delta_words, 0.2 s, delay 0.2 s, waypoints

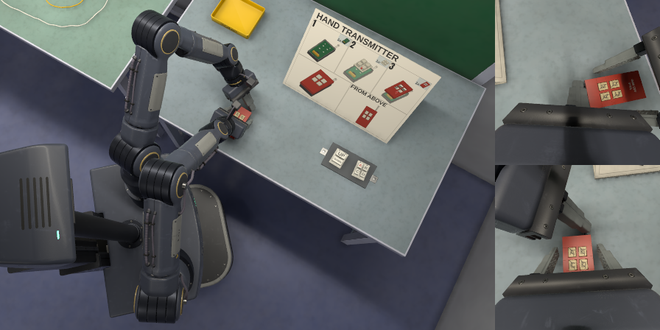R -25 1319 460, 33 78 53, 84 0 -54, 75. L 16 1318 495, 39 82 -43, -74 0 -67, 0. Base. Camera 1348, 0 98 21, 100 0 0

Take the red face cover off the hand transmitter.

R down 4 tipaway 0 close 40 L down 4 ccw 1 open 1 B500500499
